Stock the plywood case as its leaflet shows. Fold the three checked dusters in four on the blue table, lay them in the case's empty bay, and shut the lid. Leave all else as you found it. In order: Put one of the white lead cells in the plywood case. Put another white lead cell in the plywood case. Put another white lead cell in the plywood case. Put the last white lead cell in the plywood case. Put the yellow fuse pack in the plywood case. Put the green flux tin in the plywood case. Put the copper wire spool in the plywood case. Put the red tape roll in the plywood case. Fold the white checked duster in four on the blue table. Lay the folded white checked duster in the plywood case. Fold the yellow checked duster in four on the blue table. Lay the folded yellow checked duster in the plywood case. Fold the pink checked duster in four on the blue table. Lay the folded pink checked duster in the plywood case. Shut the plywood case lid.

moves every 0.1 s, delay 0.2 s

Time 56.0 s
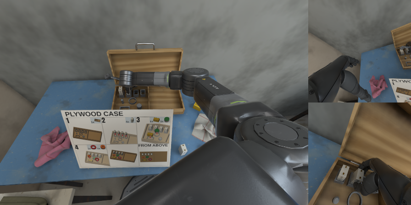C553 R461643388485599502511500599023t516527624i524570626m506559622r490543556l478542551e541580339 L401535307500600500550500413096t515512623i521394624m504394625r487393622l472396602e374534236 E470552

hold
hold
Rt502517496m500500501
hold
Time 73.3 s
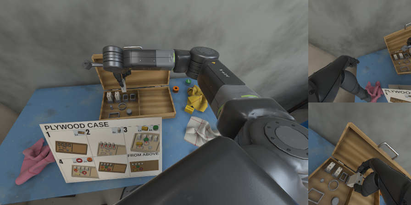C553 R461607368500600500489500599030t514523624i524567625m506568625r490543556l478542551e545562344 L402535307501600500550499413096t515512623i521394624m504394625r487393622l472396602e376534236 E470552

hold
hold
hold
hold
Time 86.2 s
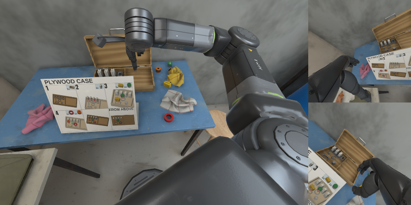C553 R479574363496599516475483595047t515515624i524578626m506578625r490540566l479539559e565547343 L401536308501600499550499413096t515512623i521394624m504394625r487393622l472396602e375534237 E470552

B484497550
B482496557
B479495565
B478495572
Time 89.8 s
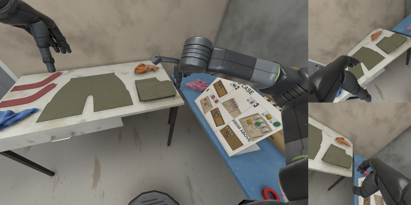C544 R534576358503599517516483597047t515515624i524578626m506578625r490540566l479539559e604550306 L440538339500600500511500401096t515512623i521394624m504394625r487393622l472396602e387537285 E494544

L500499499
hold
hold
hold
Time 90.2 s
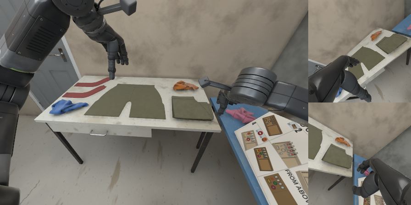C539 R567578343507599515541483589047t515515624i524578626m506578625r490540566l479539559e621552274 L471540350500600500483500401096t515512623i521394624m504394625r487393622l472396602e406539312 E510538

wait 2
E501500
E515497
E540491
E574482
E607474
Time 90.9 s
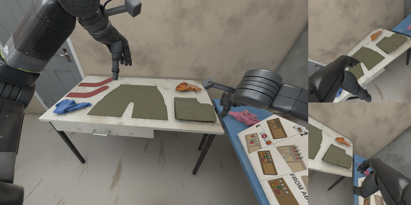C538 R571578341508599515544483588047t515515624i524578626m506578625r490540566l479539559e622552271 L475540351500600500480500402096t515512623i521394624m504394625r487393622l472396602e408539315 E511538

E634468
E652464
E660462
E657463
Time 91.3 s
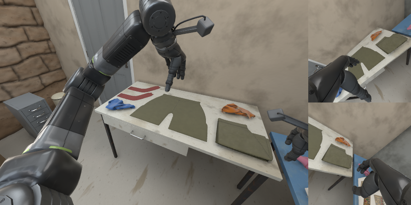C532 R611580300513599511577483562047t515515624i524578626m506578625r490540566l479539559e628554215 L528542349500600499441500419096t515512623i521394624m504394625r487393622l472396602e452541345 E536532

E642466
E617472
E585480
E550488
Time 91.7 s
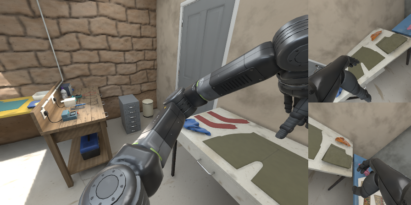C523 R632584220517599501598483504047t515515624i524578626m506578625r490540566l479539559e595558141 L594546308500600500405500470096t515512623i521394624m504394625r487393622l472396602e531545349 E573523

hold
hold
hold
hold
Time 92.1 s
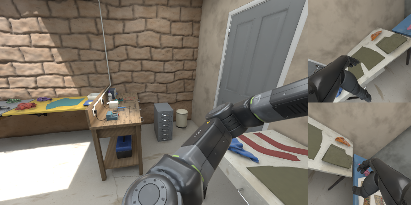C520 R627585190517599497597483482047t515515624i524578626m506578625r490540566l479539559e573559121 L610547284500600500400500492096t515512623i521394624m504394625r487393622l472396602e558546339 E586520

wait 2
B500500501
B502502504
B504506510
B507510516
B510514522
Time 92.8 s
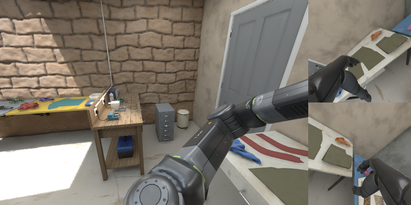C520 R627585189517599497597483481047t515515624i524578626m506578625r490540566l479539559e573559121 L611547284500600500400500493096t515512623i521394624m504394625r487393622l472396602e558546339 E586520

B513518529
B516522535
B518525541
B521528547
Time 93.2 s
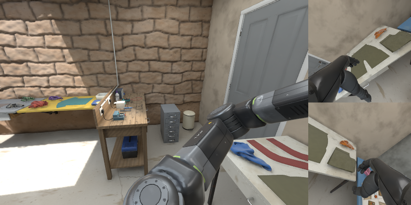C520 R627585189517599497597483481047t515515624i524578626m506578625r490540566l479539559e573559122 L611547284500600500400500493096t515512623i521394624m504394625r487393622l472396602e559546339 E586520

B523532553
B525535558
B526538562
B528542567
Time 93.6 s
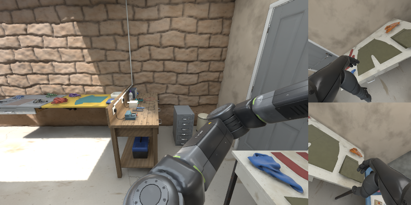C520 R627585189517599497597483481047t515515624i524578626m506578625r490540566l479539559e573559121 L611547284500600500400500493096t515512623i521394624m504394625r487393622l472396602e558546339 E586520

B529544570
B531547575
B533549580
B534551582
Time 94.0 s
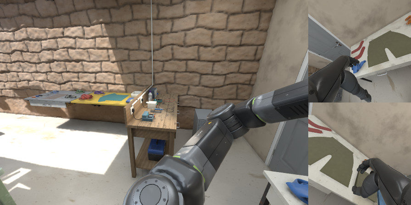C520 R627585189516599497597483481047t515515624i524578626m506578625r490540566l479539559e573559121 L610547284499600500400499493096t515512623i521394624m504394625r487393622l472396602e558546339 E586520

B535553585
B535554586
B537557590
B536556589
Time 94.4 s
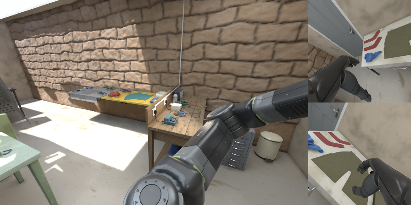C520 R626585189516599497597483481047t515515624i524578626m506578625r490540566l479539559e572559121 L610547284499600500400499493096t515512623i521394624m504394625r487393622l472396602e558546339 E586520

B537557590
B537557592
B537557590
B537557590
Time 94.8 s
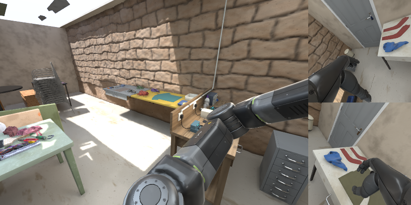C520 R626585189516599497597483481047t515515624i524578626m506578625r490540566l479539559e572559121 L610547284499600500400499492096t515512623i521394624m504394625r487393622l472396602e558546339 E586520

B536556588
B536555589
B535554587
B534552583
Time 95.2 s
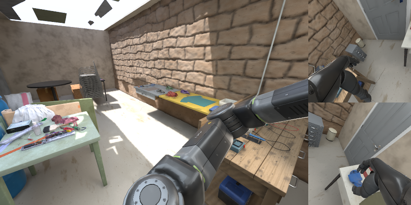C520 R626585189516599497597483481047t515515624i524578626m506578625r490540566l479539559e572559121 L610547284499600500400499493096t515512623i521394624m504394625r487393622l472396602e557546339 E586520

B534552582
B533549579
B531546574
B529543570
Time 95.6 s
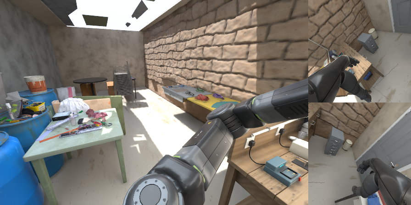C520 R626585189517599497597483481047t515515624i524578626m506578625r490540566l479539559e572559121 L610547284500600500400500493096t515512623i521394624m504394625r487393622l472396602e558546339 E586520

B528541566
B526538562
B524535556
B522532552
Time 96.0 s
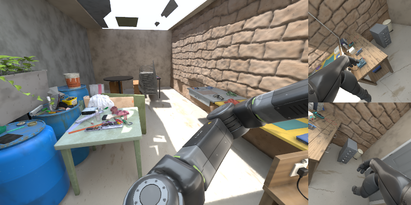C520 R626585189516599497597483481047t515515624i524578626m506578625r490540566l479539559e572559120 L610547284500600500400499493096t515512623i521394624m504394625r487393622l472396602e558546338 E586520

B519527545
B517524540
B515521534
B513517528
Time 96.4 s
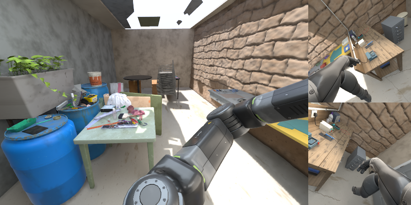C520 R626585189516599497597483481047t515515624i524578626m506578625r490540566l479539559e572559120 L610547284500600499400499493096t515512623i521394624m504394625r487393622l472396602e558546338 E586520

B510513521
B506508514
B503505508
hold
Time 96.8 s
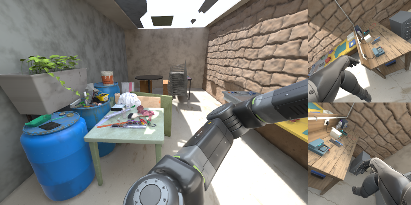C520 R626585189517599496597483481047t515515624i524578626m506578625r490540566l479539559e572559120 L610547284500600499400500493096t515512623i521394624m504394625r487393622l472396602e558546338 E586520

hold
hold
hold
hold
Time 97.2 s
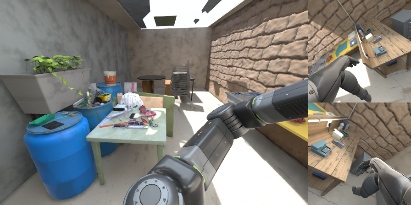C520 R626585189517599497597483481047t515515624i524578626m506578625r490540566l479539559e573559121 L610547284500600500400500493096t515512623i521394624m504394625r487393622l472396602e558546338 E586520

hold
hold
hold
hold
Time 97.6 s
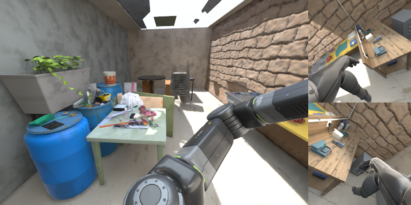C520 R627585189517599497597483481047t515515624i524578626m506578625r490540566l479539559e573559121 L611547284499600500400499493096t515512623i521394624m504394625r487393622l472396602e558546338 E586520

hold
E499501
E488502
E465505
E434509
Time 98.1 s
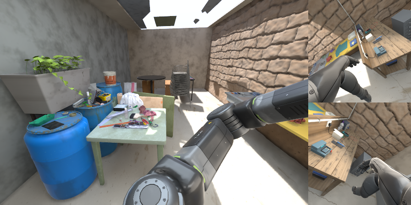C520 R627585189517599497597483481047t515515624i524578626m506578625r490540566l479539559e573559121 L611547284500600500400500492096t515512623i521394624m504394625r487393622l472396602e558546339 E586520

E401514
E372518
E351521
E338523
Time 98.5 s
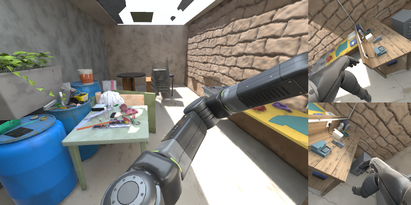C522 R632584217517599500599483502047t515515624i524578626m506578625r490540566l479539559e594558139 L596546306500600500404500472096t515512623i521394624m504394625r487393622l472396602e533545348 E574522

E334523
E339522
E354520
E378517
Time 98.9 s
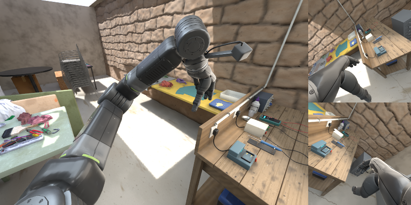C527 R612582297513599510578483560047t515515624i524578626m506578625r490540566l479539559e628556212 L531544348500600499440500420096t515512623i521394624m504394625r487393622l472396602e455543345 E537527

E408513
E443508
hold
hold
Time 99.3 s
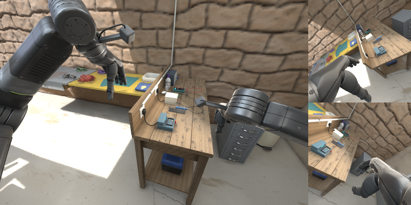C532 R559581346506599516535483592047t515515624i524578626m506578625r490540566l479539559e617554281 L463542346500600500490500400096t515512623i521394624m504394625r487393622l472396602e400541304 E506531

hold
hold
hold
hold
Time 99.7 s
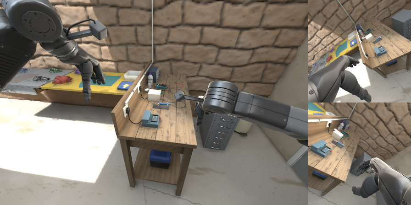C533 R547580352504599516526483595047t515515624i524578626m506578625r490540566l479539559e611554293 L451542342500600500500500400096t515512623i521394624m504394625r487393622l472396602e393541294 E500532

E501500
E513497
E537492
E569485
E601477
E630471
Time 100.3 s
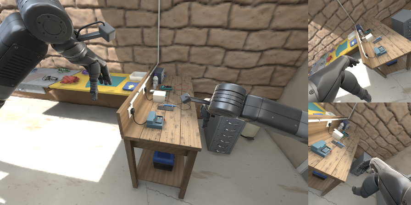C532 R556581348506599516533483593047t515515624i524578626m506578625r490540566l479539559e616555285 L460542345500600500493500400096t515512623i521394624m504394625r487393622l472396602e398541302 E504531

E650466
E662464
E662463
E653466
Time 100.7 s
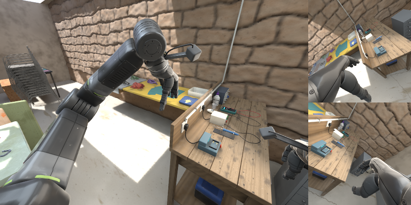C525 R608583303513599511575483564047t515515624i524578626m506578625r490540566l479539559e628557219 L524545349500600499444500417096t515512623i521394624m504394625r487393622l472396602e448544342 E534524

E632470
E604477
E568485
hold
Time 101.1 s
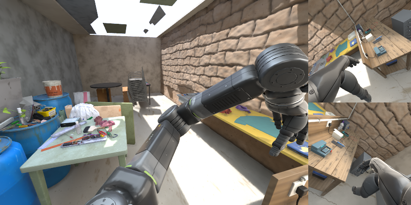C517 R632587225517599502598483509047t515515624i524578626m506578625r490540566l479539559e600561145 L590548312500600500406500465096t515512623i521394624m504394625r487393622l472396602e525547350 E570516

hold
hold
hold
hold
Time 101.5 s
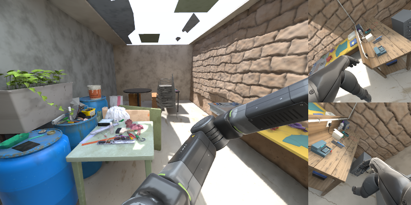C514 R630588202517599499598483492047t515515624i524578626m506578625r490540566l479539559e584562129 L604549295500600500402500482096t515512623i521394624m504394625r487393622l472396602e546548344 E580514

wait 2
B499499498
B498498493
B496496486
B493494479
B491492472
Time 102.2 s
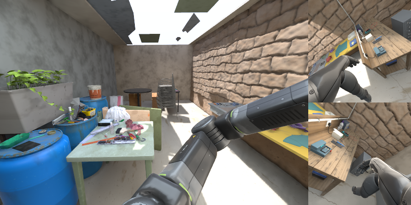C514 R630588202517599498598483491047t515515624i524578626m506578625r490540566l479539559e583562128 L604549295500600500402499482096t515512623i521394624m504394625r487393622l472396602e546548343 E580514

B489490464
B487488457
B484486451
B482485445
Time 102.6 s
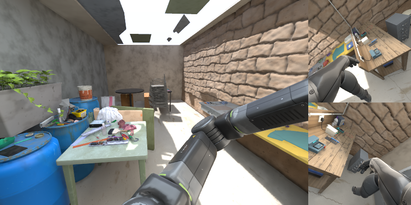C514 R630587202517599498598483491047t515515624i524578626m506578625r490540566l479539559e583561128 L604549295500600499402500482096t515512623i521394624m504394625r487393622l472396602e546548343 E580514

B480484439
B479483435
B476481428
B475480425
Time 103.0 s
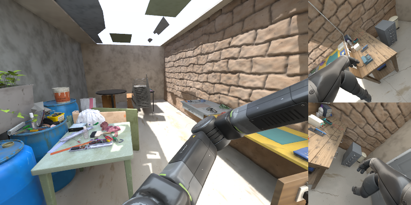C514 R630588202517599499598483491047t515515624i524578626m506578625r490540566l479539559e583562129 L604549295500600500402500482096t515512623i521394624m504394625r487393622l472396602e546548344 E580514

B474479421
B473478417
B472477414
B472477413
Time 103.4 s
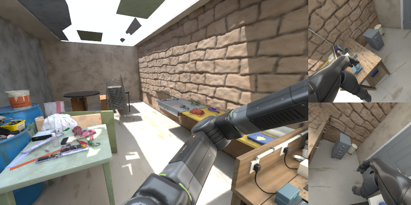C514 R630588202517599499598483491047t515515624i524578626m506578625r490540566l479539559e583562128 L604549295500600500402499482096t515512623i521394624m504394625r487393622l472396602e546548344 E580514

B471476411
B470476410
B469476408
B470477410
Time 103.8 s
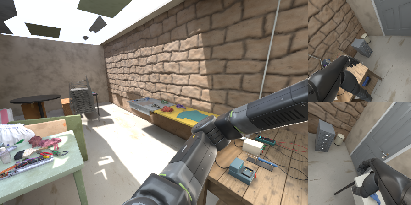C514 R630588202517599499598483491047t515515624i524578626m506578625r490540566l479539559e583562129 L604549295499600500402499482096t515512623i521394624m504394625r487393622l472396602e546548344 E580514

B471477411
B471476412
B472477415
B472478416
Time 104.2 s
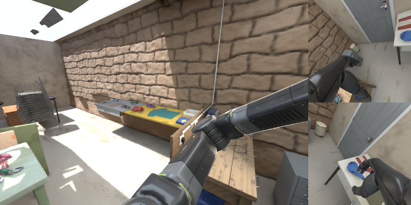C514 R630588202517599499598483491047t515515624i524578626m506578625r490540566l479539559e583562129 L604549295500600500402500482096t515512623i521394624m504394625r487393622l472396602e546548344 E580514

B474479420
B476480425
B477481428
B478482433
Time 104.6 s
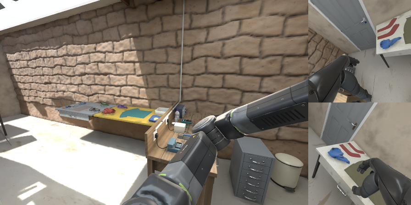C514 R630588202517599499598483491047t515515624i524578626m506578625r490540566l479539559e583562129 L604549295499600500402499482096t515512623i521394624m504394625r487393622l472396602e546548344 E580514

B480483440
B482485445
B484487450
B487488457
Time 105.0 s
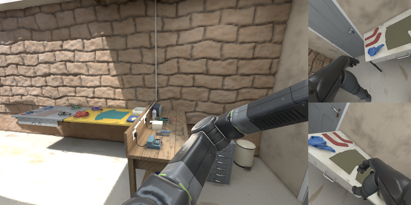C514 R630588202517599499598483491047t515515624i524578626m506578625r490540566l479539559e583562129 L604549295500600500402499482096t515512623i521394624m504394625r487393622l472396602e546548344 E580514

B489490464
B491492471
B493494478
B495496485
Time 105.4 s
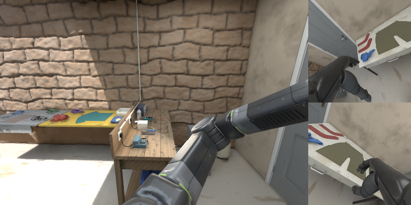C514 R630588202517599499598483491047t515515624i524578626m506578625r490540566l479539559e584562129 L604549295500600500402500482096t515512623i521394624m504394625r487393622l472396602e547548344 E580514

B498498493
B501498496
B504496492
B508493484
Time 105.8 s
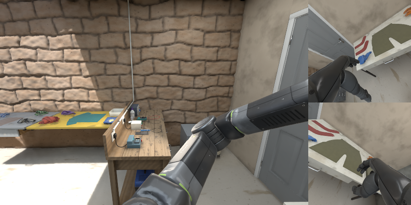C514 R630588202517599499598483491047t515515624i524578626m506578625r490540566l479539559e584562129 L604549295500600500402500482096t515512623i521394624m504394625r487393622l472396602e547548344 E580514

B513489476
B518485468
B521482460
B525479453
